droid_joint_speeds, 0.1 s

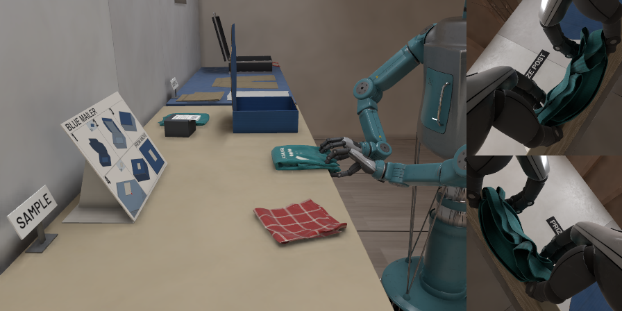R joints 55 18 -123 85 -62 -94 110, 479 -57 1, 92 1 -39, 36 35 86, 32, tips 15 23 124, 21 71 125, 4 69 125. L joints 22 24 -74 86 -94 -63 103, 476 66 -1, 92 1 -40, -38 34 -86, 33, tips 15 -22 125, 21 -72 126, 4 -69 126. Torso joints 296. Base. Camera 728 1346 503, 6 -94 -34, -100 -6 -2

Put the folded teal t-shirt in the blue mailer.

[-0.01, -0.02, 0.01, 0.02, 0.00, -0.02, -0.04, 0.74, 0.000, 0.011, 0.000, 0.000, -0.014, 0.000, 0.000, 0.000, 0.000, 0.00, 0.02, 0.02, 0.09, 0.04, 0.03, -0.08, 0.75, 0.000, 0.000, 0.000, 0.000, 0.027, 0.001, 0.000, 0.000, 0.000, 0.000, 0.000, 0.000, 0.00]
